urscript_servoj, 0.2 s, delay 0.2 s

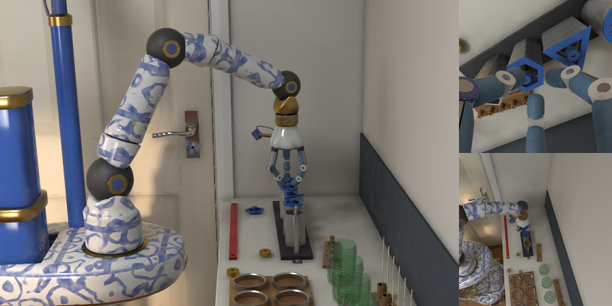R joints -29 22 -10 95 4 63 -11, 496 170 156, 1 0 -100, 87 49 1, 22, tips 0 -19 146, 16 10 147, -16 10 147. Torso joints 463. Base. Camera 361 -1640 720, -1 97 -26, 100 0 -3
servoj([-0.5099, 0.3913, -0.1738, 1.6536, 0.0698, 1.0943, -0.1943])
rq_move(215)
set_thumb([0.000, -0.019, 0.146])
set_index([0.016, 0.010, 0.147])
set_middle([-0.016, 0.010, 0.147])
set_torso([0.463])
set_base([0.000, 0.000, 0.0000])

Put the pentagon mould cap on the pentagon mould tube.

servoj([-0.6862, 0.4119, -0.1060, 1.6053, 0.0402, 1.1277, 0.0217])
rq_move(216)
